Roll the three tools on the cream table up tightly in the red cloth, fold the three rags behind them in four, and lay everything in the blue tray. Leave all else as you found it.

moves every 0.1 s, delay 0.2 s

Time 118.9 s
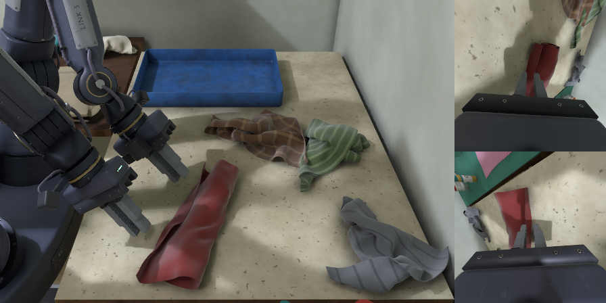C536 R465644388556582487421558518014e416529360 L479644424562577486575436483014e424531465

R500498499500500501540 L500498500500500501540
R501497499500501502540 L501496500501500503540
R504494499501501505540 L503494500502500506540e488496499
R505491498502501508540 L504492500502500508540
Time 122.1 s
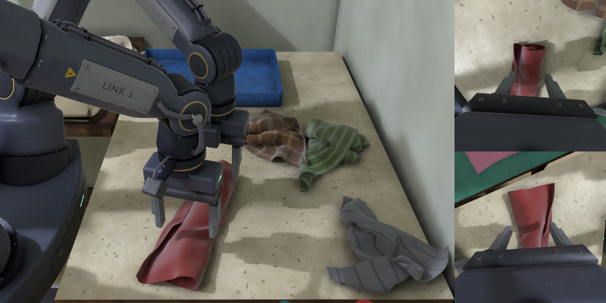C536 R485640384500600499403500526080e432536349 L496640421500600500597500474063e446542466

R501511500 L500511501
R499511500 L499511501
R498510501 L499510500
R498508501 L498508500
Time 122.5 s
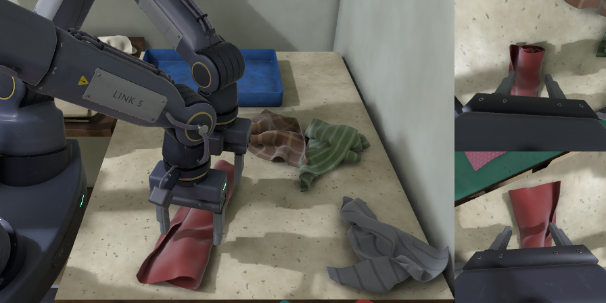C536 R486644384500600500403500526080e435537350 L497645421500600500597500474063e448544465

R499505500e502500504 L499505500
R499502500
L499500500
R499500501
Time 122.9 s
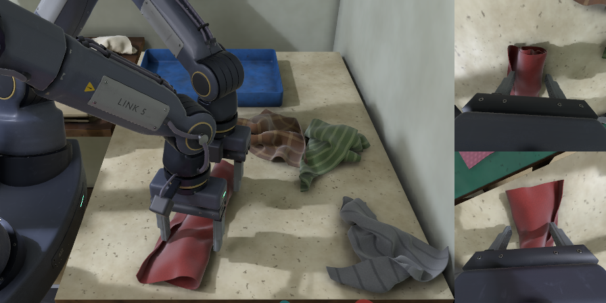C536 R486648384500600500403500526080e437538351 L497648421500600500597500474063e449544465

hold
hold
R499501500 L499501500
R499503500 L499503500
R499504500501500499500 L499505501
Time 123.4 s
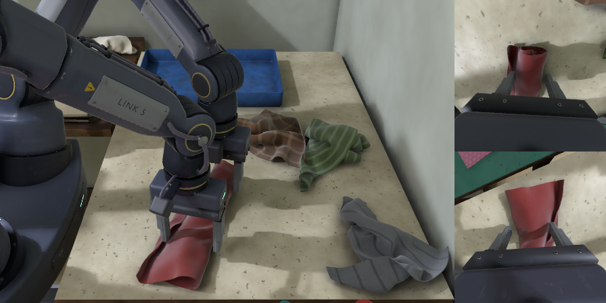C536 R486648384500600500403500526080e437538351 L497648421500600500597500474063e449544465

R499505500 L499505501
R499505500 L499504500
R499505500 L499504500
R499505500 L499505500
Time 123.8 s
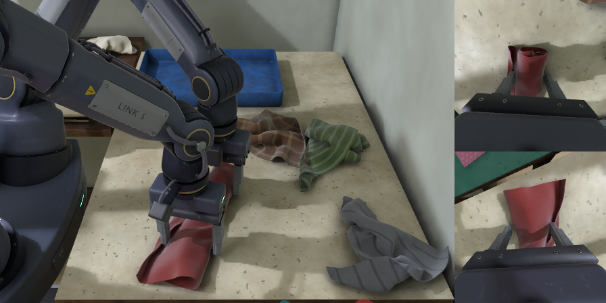C536 R485650384501600501403501526080e438538351 L496650421500600500597500474063e450545464

R499505500 L499505500499500500500
R499503500500499500500 L499503500
L499501500
hold
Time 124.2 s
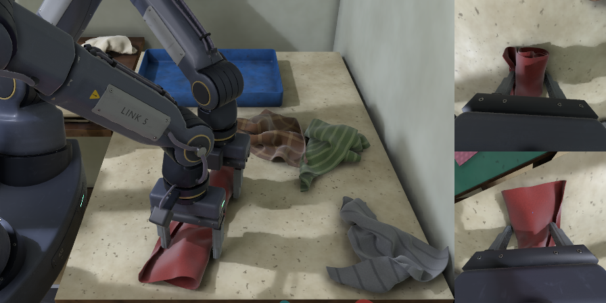C536 R485652384501600500403500525080e439539352 L496652421500600500597500474063e451546464

hold
R497500500500500500495 L499499500500500500495
R494500501 L498499501
R492499502 L497499501
R493499502 L497500501
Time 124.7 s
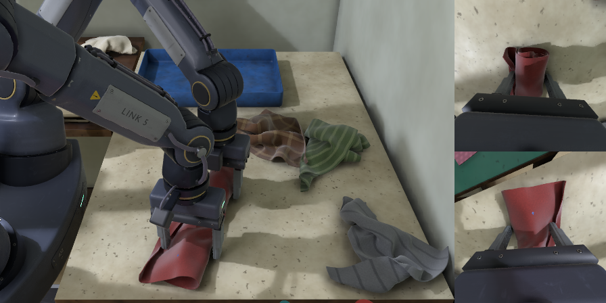C536 R485652384500600501403500525080e439539352 L496652421500600500597500474063e451546464

R495499501 L498500500500500500495
R498500500500500500495
L499499500500500500495
R499499500500500500495
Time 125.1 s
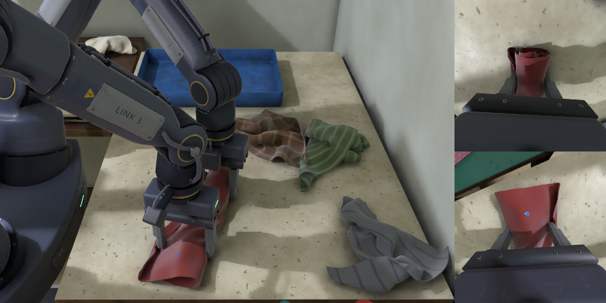C536 R483652385501600500403500525070e438538352 L496652422500600500597500474053e450546464

L499499500500500500495
R499499501500500500495
L499500500500500500495
R499500500500500500495
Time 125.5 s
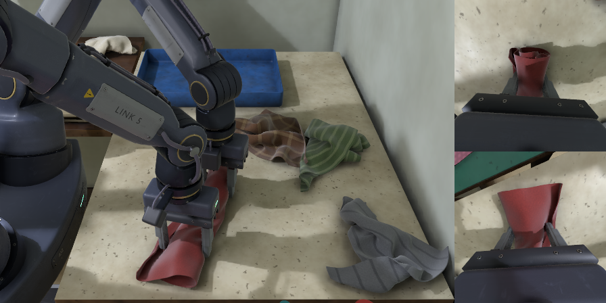C536 R483652385500600501403500525060e438538352 L496652422500600500597500474045e450546464

L499500501500500500495
R499499500500500500495
L499499500500499500495
R499499500500500500495 L500499500
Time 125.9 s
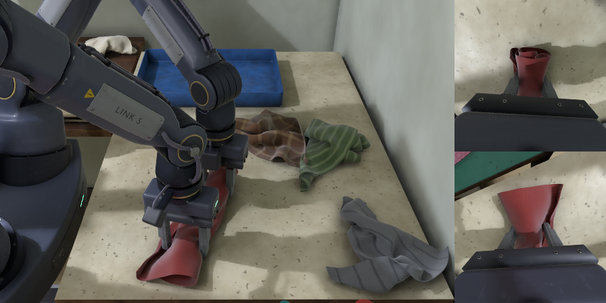C536 R483652385500600501403500525051e438538352 L495652422500600500597500474041e450546464

R499500500
R498500500500500500495
hold
R498500500500501500495
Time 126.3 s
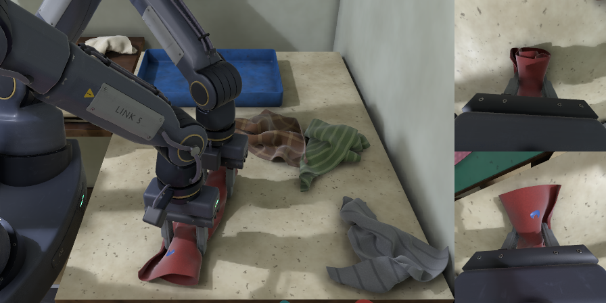C536 R483652385501600501403500525043e438538352 L495652422499600500597501474041e451546464

hold
L500499500500499499500
R499500500
R499500500500500500495
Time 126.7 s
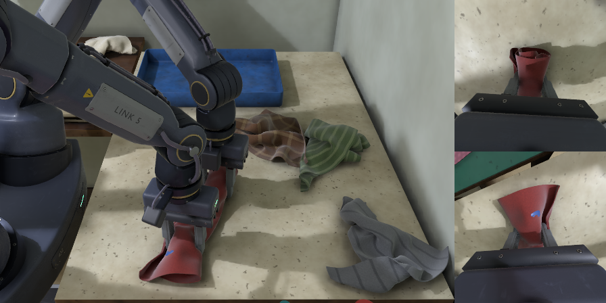C536 R483652385501600501403501525041e437538352 L495652422499600500596501474041e451546464

hold
hold
R498500500499501498514 L499499500499499497514
R498499500498501496509 L499499500498499495509
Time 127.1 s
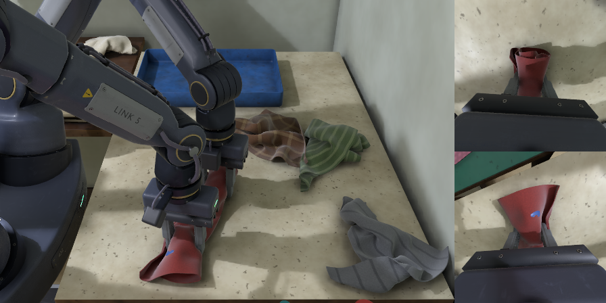C536 R483652385501600501403501524041e437538352 L495652422499600500596500474041e450546464

R498499501498500495500 L498498501498499494500
R498499501499500495500 L499498501498499494500
R499498501499500494500 L498498500499499494500
R499498500499501494500 L498498500499499494500
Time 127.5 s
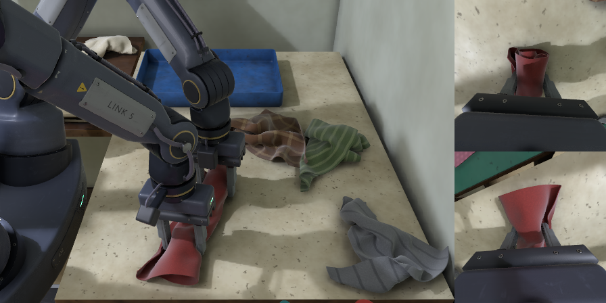C536 R482652385507600499403508524050e435537353 L495652422507600497596493474050e448543465

R499498500499500496500 L499499500499500496500
L499500500
hold
hold
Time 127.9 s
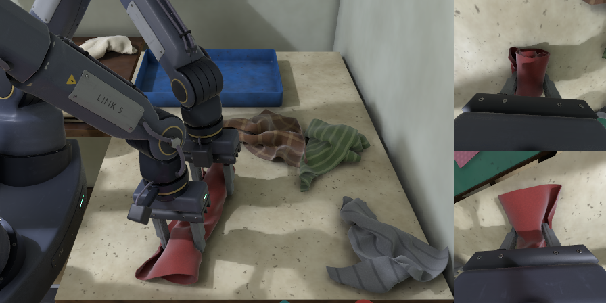C536 R482652385513599498404513524050e433535354 L495652422512599496596487475050e446542465

hold
R499500500
R499501500 L499501500
R499502500
L500502500
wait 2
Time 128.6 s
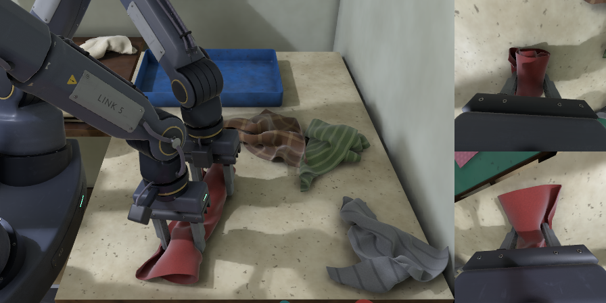C536 R482652385513599498404513524050e433535354 L495652422512599496596487475050e446542465

hold
R498501500499500500538 L498501501500500499522
R494501501 L496501501
R491500502 L495501501
R490500502 L494501502
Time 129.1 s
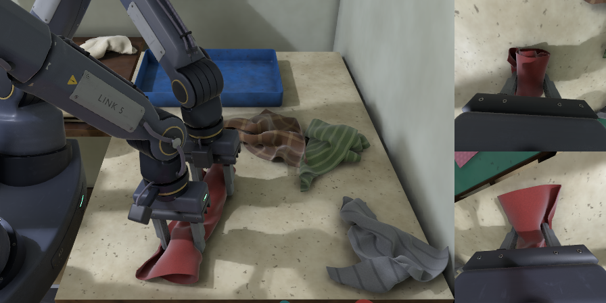C536 R482652385512599497404513524050e433535355 L495652422512599496596487475050e445542465

R490500502 L493500502
R490500502 L493501502
R492501502 L495501501
R495501501 L497501501
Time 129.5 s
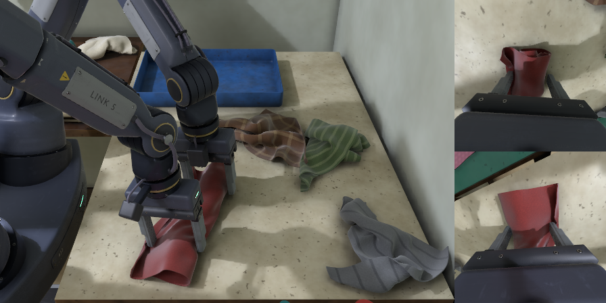C536 R478651386512599497404513524088e431534354 L493651422512599496596487474072e444541466

L498502501
hold
R499502500
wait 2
R499500499501501502495 L498500500501500503496
R499498498503501505500 L498499500501500506500
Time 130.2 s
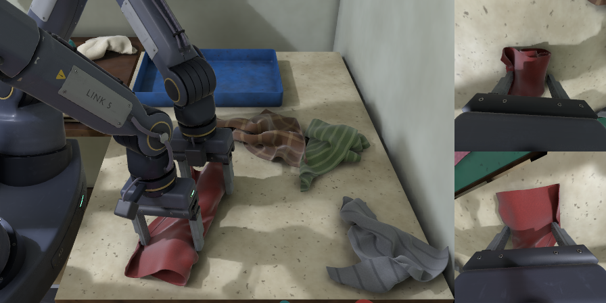C536 R477651387512599497404512524088e431534355 L492651422512599496596487475072e444541466

R501497498505501506500 L499498500501500508500
R501495499505501506500 L499496499501500508506
R500495499505501507495 L499496499502501508500
R501495499505501507500 L499496499501501508500
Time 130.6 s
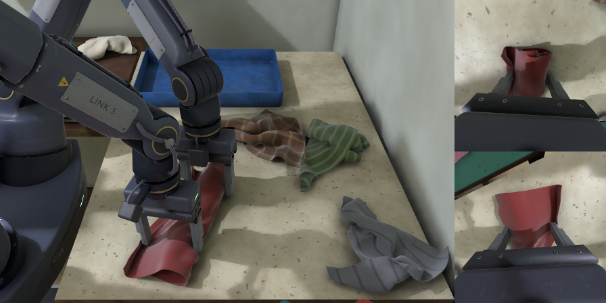C536 R477651386505600502404505526083e432535350 L492651422504600498597496474068e447543466

R503499499506500506500 L500499499500500508500
R506502498508500505500 L501501500500500508500
R508504498509501505500 L501503499500501508500
R507504498508501505500 L501503500500501507500
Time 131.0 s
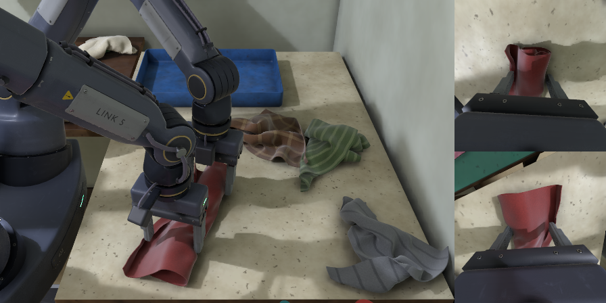C536 R478650386496599510404494527078e435538346 L492650422492600499596507474068e451546466

R504502499505500503503
hold
L499499500500500500500
R499499500500500500495
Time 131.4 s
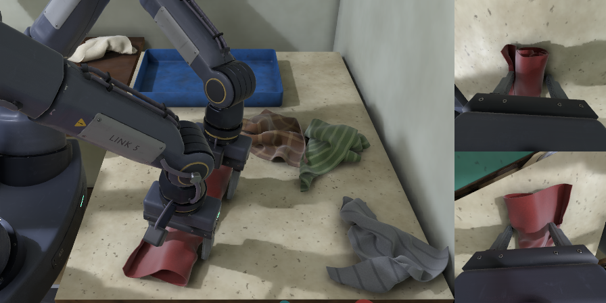C536 R481651385491598519405486526079e438540343 L493651422484599499595515473068e454549466

hold
hold
R499500501500500500505
hold
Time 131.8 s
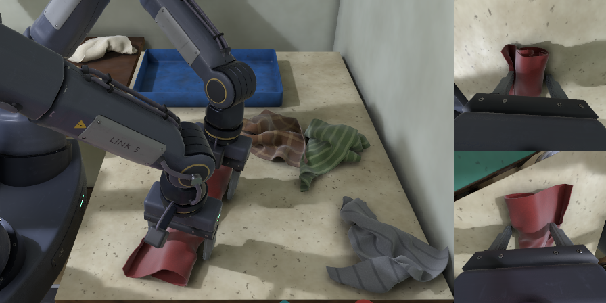C536 R481651385491598519405486526081e438540343 L493651422484599499595515473068e454549465

hold
R499499500500500499494 L500500500500500500494
hold
L499499500
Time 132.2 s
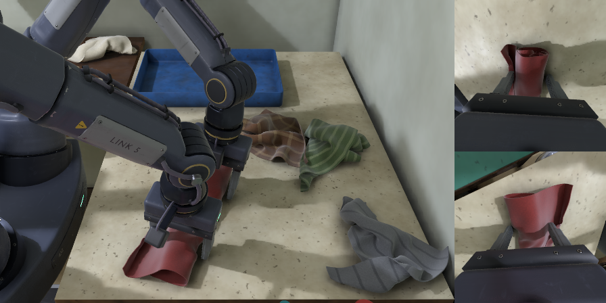C536 R481651385491598519405486526076e438540343 L493651422484599499595515473068e454549465

R500500500500500500494
hold
R499499500500500500494 L499500500500500500494
R499499500
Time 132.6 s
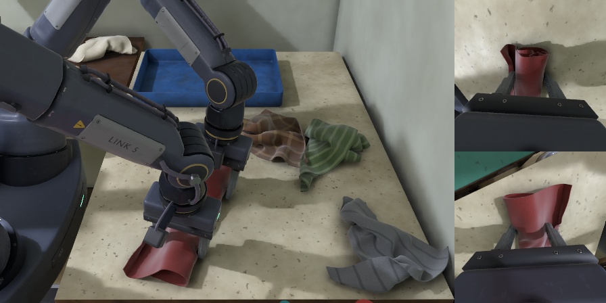C536 R481651385491598519404486526064e438540343 L493651422484599499595515473062e454549465

R499499500500500500494 L499500500500500500494
hold
R499499501500500500494 L500499501500500500494
hold
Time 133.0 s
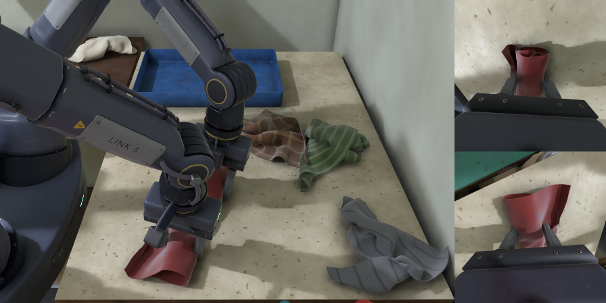C536 R481651385491598519404486526052e438540343 L493651422484599500595515473050e454549465

R499500500500500500494 L499499500500500500494
hold
R500500500500501500494 L499500500500500500494
hold
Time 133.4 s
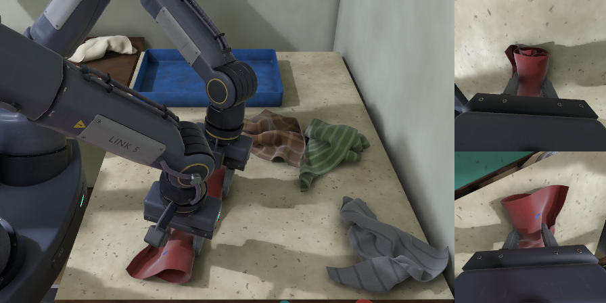C536 R481651385491598519404486526044e438540343 L493651422484599500595515473042e454549465

L499501500500500500494
hold
R499501500500500500494
hold
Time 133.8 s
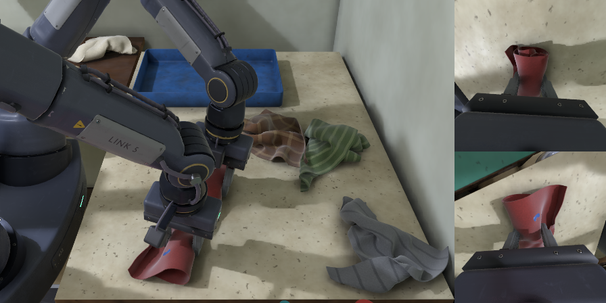C536 R481651385491598520404486526042e438540343 L493651422484599500595516472041e454549465

hold
hold
hold
hold
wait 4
